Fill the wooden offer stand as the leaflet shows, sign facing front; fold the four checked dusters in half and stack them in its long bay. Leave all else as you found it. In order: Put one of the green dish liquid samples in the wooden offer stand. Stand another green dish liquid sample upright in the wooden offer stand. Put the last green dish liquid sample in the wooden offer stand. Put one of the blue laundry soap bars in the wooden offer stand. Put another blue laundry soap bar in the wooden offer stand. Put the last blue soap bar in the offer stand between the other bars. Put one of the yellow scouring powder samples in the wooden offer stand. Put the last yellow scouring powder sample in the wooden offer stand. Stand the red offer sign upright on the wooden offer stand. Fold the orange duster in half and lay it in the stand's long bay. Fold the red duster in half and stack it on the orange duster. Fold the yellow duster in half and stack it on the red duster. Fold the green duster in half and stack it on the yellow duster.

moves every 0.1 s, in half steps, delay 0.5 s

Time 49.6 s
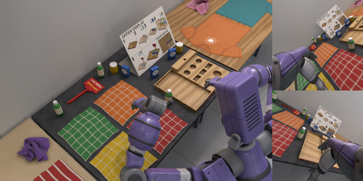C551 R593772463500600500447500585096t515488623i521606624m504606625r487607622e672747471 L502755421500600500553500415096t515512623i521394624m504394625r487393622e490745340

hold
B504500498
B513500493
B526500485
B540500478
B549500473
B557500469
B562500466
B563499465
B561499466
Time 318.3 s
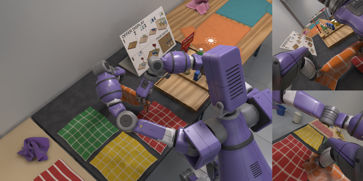C551 R504779458500600500437500422000t516542623i523554625m504551624r488548622e589741487 L469775487500600500440500420000t515466623i520453624m504455624r488453622e483754410

R516500501 L516502501
R530500502 L530502502500502500500
R543500501500502500500 L542498503
R555506503 L555504503500502500500
R560504504e558492536 L562506507
R562504505e561488533 L564506507500502500500
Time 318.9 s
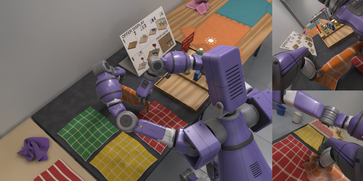C551 R504779458500600500437500422000t516542623i523554625m504551624r488548622e589742487 L470775488500600500440500420000t515466623i520453624m504455624r488453622e482754410

R567504504500502500500e559492531 L566506506498504500500
R567506504e559498529 L566508506498504498500
R564504505498502500500 L566506506500504498500
R564504505 L564504505
R565506503500502498500 L564506507500502500500
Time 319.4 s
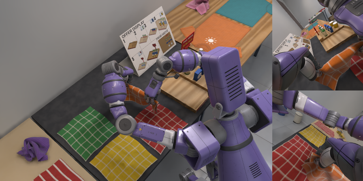C551 R517780458500600500437500423000t516542623i523554625m504551624r488548622e600741496 L482775489500600501439500421000t515466623i520453624m504455624r488453622e481757407

R565504503 L566506507
R562504505e559498512 L564506507500504498500
R558506508e557500510 L560506508
R556508514e559508510 L556508514
R549510518e551514509 L549510520500502500500
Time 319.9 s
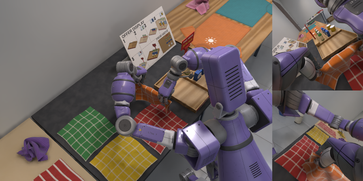C551 R535781460499600500435499424000t516542623i523554625m504551624r488548622e617741503 L500777490500600500436500423000t515466623i520453624m504455624r488453622e481759407

R542512523500502500500e548514506 L542512523
R537516526e544512503 L537514526
R533516529 L535514530
R529514528 L531516529
R527516526 L529518528
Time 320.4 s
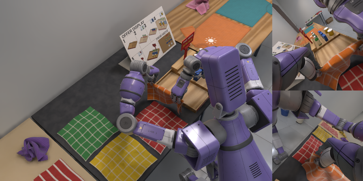C551 R551783462500600500435500424000t516542623i523554625m504551624r488548622e634742507 L517779493500600500435500424000t515466623i520453624m504455624r488453622e483760411

R526518524 L525520526
R522518523 L524522523e512500523
R520518522 L522522523
R518520522 L520520522
R520520522 L521522525
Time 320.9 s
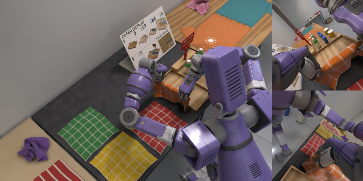C551 R561787469499600500434500425000t516542623i523554625m504551624r488548622e646746508 L528783500500600500434500425000t515466623i520453624m504455624r488453622e486761419

R520518522 L519522524
R518518522e521504496 L520520522
R516518520 L520520522
R516516520 L518518522
R516516520 L518518520
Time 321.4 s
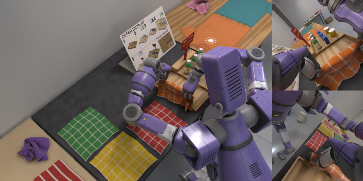C551 R567791474500600500434500425000t516542623i523554625m504551624r488548622e653751508 L533788506500600500434500425000t515466623i520453624m504455624r488453622e489762426

R516514520 L518518520
R517514518 L518518520
R517514518 L518516520
R517514518 L518516520
R517514518 L518516520
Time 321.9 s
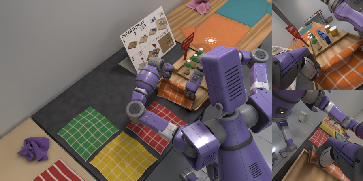C551 R573797481500600500434500425000t516542623i523554625m504551624r488548622e659753507 L539794513500600500434500425000t515466623i520453624m504455624r488453622e493765432

R516514520 L516516520
R515512517 L514514519
R513512515 L515514517
R513512517 L517514518
R515512517 L515514517e515498515
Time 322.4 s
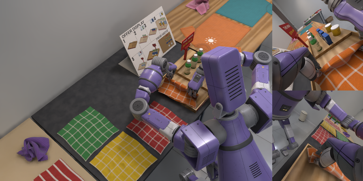C551 R577800485500600500434500425000t516542623i523554625m504551624r488548622e664756506 L544798518500600500434500425000t515466623i520453624m504455624r488453622e498767437

R513512515 L515512517
R513512515 L515512515
R512510513 L514512513
R510508510 L510510512
R507504507 L506506509
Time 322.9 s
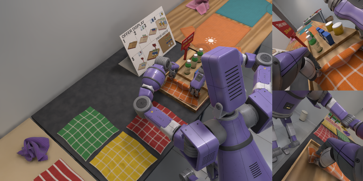C551 R581804490500600500434500425000t516542623i523554625m504551624r488548622e668759505 L548802523500600500434500425000t515466623i520453624m504455624r488453622e502769441

R505502507 L505504505
hold
R500502500
hold
R500500500
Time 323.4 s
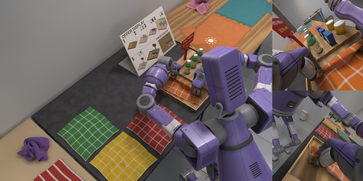C551 R585807494500600500434500425000t516542623i523554625m504551624r488548622e670760504 L552806528500600500434500425000t515466623i520453624m504455624r488453622e506769445

hold
R500500500
R496502497 L498500502
R493504496
R491506494e493494503 L498500502
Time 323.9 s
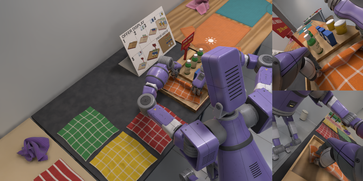C551 R585808495500600500434500425000t516542623i523554625m504551624r488548622e671761504 L553806529500600500434500425000t515466623i520453624m504455624r488453622e507769445

R489506494 L496500501
R491504494 L498500502
R495504497 L498500502
hold
R498500500
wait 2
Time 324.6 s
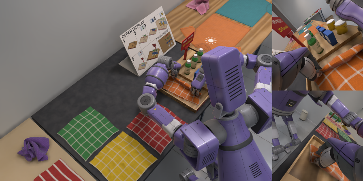C551 R583809494500600500434500425000t516542623i523554625m504551624r488548622e669760504 L552806529500600500434500425000t515466623i520453624m504455624r488453622e507769445

hold
Rt501515494i497489496m500498499r500502500 Lt502483494i500511495m500503498r500499500
Rt500501499i498500499m500507501r499511501 Lt501492498i501499499m500493500r499492500
Rt499485501i499513500m500515501r499524502 Lt500502501i500486502m500486501r500487500
Rt500479501i500517500m500519501r500517500 Lt500506501i498481501m500482501r500484500
Rt500479501i500517500m500515500 Lt500509502i499483501m500485501
Rt500489501i500508500m500508500r501506498 Lt500506501i499492500m500492500
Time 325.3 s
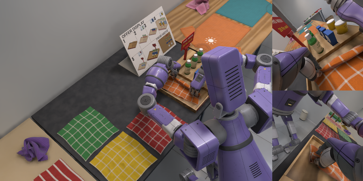C551 R582809494500600500434500425000t516542623i523554625m504551624r488548622e668760505 L552806529500600500434500425000t515466623i520453624m504455624r488453622e507769445

Rt500497500 L500500500t500502500
Lm500496501r500499500
Lm500496501
R502500500 L500500500m500495501
Lm500495501
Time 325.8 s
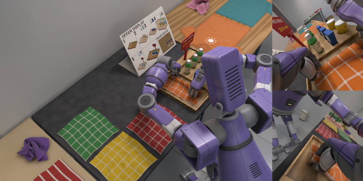C551 R582809494500600500434500425031t515524624i521570625m504570625r487568623e668760505 L552806529500600500434500425017t515470624i522437625m504439625r488437622e507769445

hold
R500500502 L500498498m500496501
hold
Lm500497501
R502498500 L500500500
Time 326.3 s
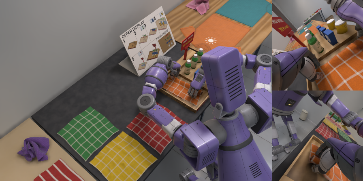C551 R583809494500600500434500425036t515521624i521572625m504572625r488573622e669760505 L552806529500600500434500425022t515472624i521434626m504436625r487434622e506769445

Lm500499501
L500498498
hold
L498500500m500502499
hold
Lm500502499
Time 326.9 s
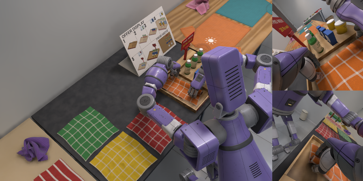C551 R583809494500600500434500425036t515521624i521572625m504572625r488573622e669760505 L551806529500600500434500425023t515472624i521434626m504433626r487434622e506769445

hold
R500498500t500494500i500506500m500506500r500506500 L500498500t500506500i500494500m500495500r500494500
R500496500t500488500i500512500m500512500r500512500 L500496500t500512500i500488500m500489500r500488500
R500488500t500484500i500516500m500516500r500516500 L500490500t500516500i500484500m500484500r500485500
R500482500 L500484500t500518500i500483500m500482500r500483500
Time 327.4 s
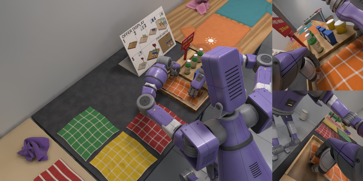C551 R583809494500600500434500425036t515521624i521572625m504572625r488573622e669760505 L551806528500600500434500425023t515472624i521434626m504434625r488434622e506769444

R500476500 L502478500t500514500i500487500m500481500r500487500
R500472502 L502476500m500481499
R500468500 L502472498m500482499
R499466496 L497472493
R494468491 L492470488m500498500
R489468483 L486470481m500506501
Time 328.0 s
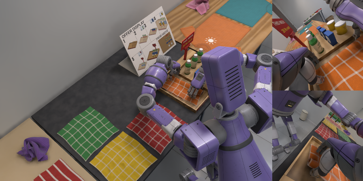C551 R583806494500600500434500425066t515506624i521588625m504588625r488588622e669759505 L551804528500600500434500425052t515487624i521418626m504423625r487418622e506768444

R486468479e485478503 L483472476m500507501
R484468476 L479470471m500506501
R483470472 L476472467e473482474
R479474465 L473476462m500501500
R472480456 L469482455
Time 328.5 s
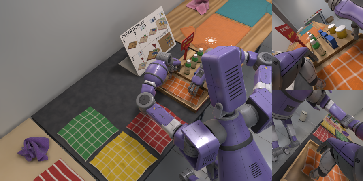C551 R582798493500600500434500425070t515504624i521589625m504589625r488590622e668756505 L550796527500600500434500425074t515496624i521411626m504403624r487411622e505765444

R466488448 L462488445
R459494441e458482508 L456496438
R453500431e447478508 L451502431
R451502429e440478506 L449504428498500500500
R453502429 L449504428
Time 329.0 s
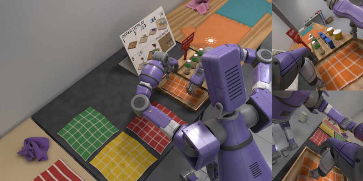C551 R578790486500600500434500425070t515504624i521589625m504589625r488590622e664751506 L544789518500600500434500425070t515496624i521411626m504411625r487411622e498761437

R453502429 L451504429
R452504427 L450504426
R453504429e428476493 L449504428e477498424
R453502429e425472487 L449504428e480496418
R455504433e428476483 L453506433
